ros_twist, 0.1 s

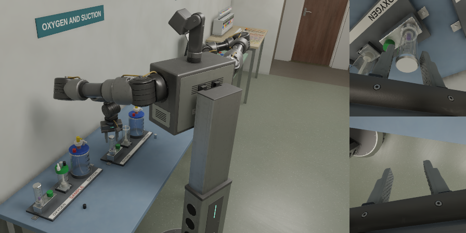R 358 -399 284, 0 0 -100, 75 -66 0, 52. L 441 188 139, 16 -7 -98, 38 92 0, 43. Base. Camera -844 939 1052, 65 -61 -46, -67 -74 6

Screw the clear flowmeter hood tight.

right_twist: {linear: {x: 0.000, y: 0.000, z: 0.000}, angular: {x: 0.00, y: 0.00, z: 0.00}}
right_gripper: {position: 0.052}
left_twist: {linear: {x: -0.001, y: 0.002, z: -0.002}, angular: {x: 0.18, y: 0.47, z: -0.02}}
left_gripper: {position: 0.024}
cmd_vel: {linear: {x: 0.000, y: 0.000}, angular: {z: 0.00}}
